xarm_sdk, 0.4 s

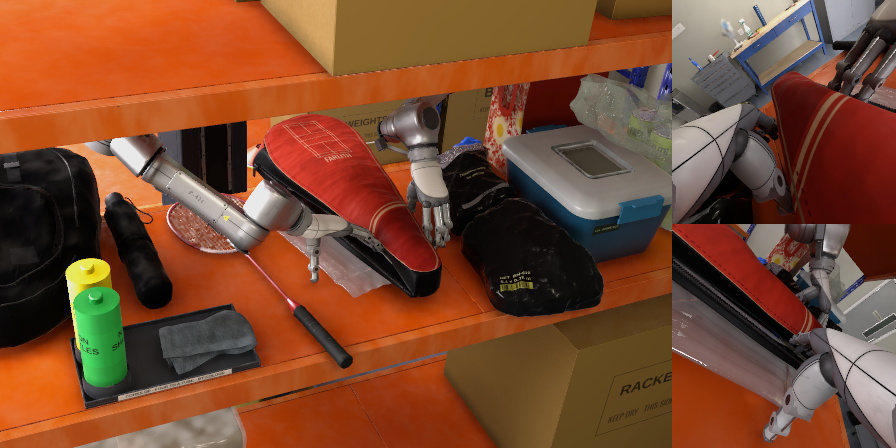R 650 -235 34, 19 17 -97, 27 94 21, 104, tips 9 -7 134, 27 139 121, 4 140 130, -15 140 120. L 699 -36 57, -3 -6 -100, -92 39 0, 101, tips 9 7 133, 25 -110 136, 7 -109 135, -11 -110 132. Base. Camera 1612 -1269 1064, -57 61 -55, 70 71 5
right.set_servo_cartesian([649.7, -235.0, 33.7, 167.6, 7.7, 162.5])
right.set_gripper_position(850)
right.move_thumb(9.2, -6.7, 134.0)
right.move_index(27.0, 138.6, 120.9)
right.move_middle(4.2, 139.6, 129.6)
right.move_ring(-15.3, 139.5, 119.8)
left.set_servo_cartesian([699.1, -35.5, 56.6, 180.0, -3.7, -112.7])
left.set_gripper_position(826)
left.move_thumb(9.2, 7.3, 133.4)
left.move_index(24.5, -110.1, 135.6)
left.move_middle(6.6, -109.2, 135.4)
left.move_ring(-11.4, -110.2, 131.7)
base.move(0.0, 0.0, 0.0)

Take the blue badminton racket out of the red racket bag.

right.set_servo_cartesian([651.0, -219.3, 34.6, 167.8, 7.8, 163.0])
right.move_thumb(8.8, -6.6, 134.1)
right.move_index(27.2, 139.0, 120.6)
right.move_middle(5.6, 144.5, 126.6)
right.move_ring(-15.4, 139.7, 119.7)
left.set_servo_cartesian([698.3, -37.5, 56.4, 179.9, -3.6, -112.7])
left.set_gripper_position(805)
left.move_thumb(9.1, 4.6, 134.3)
left.move_index(26.5, -109.1, 135.6)
left.move_middle(6.5, -108.8, 135.1)
left.move_ring(-11.1, -109.8, 131.1)
base.move(0.1, 0.0, 0.0)
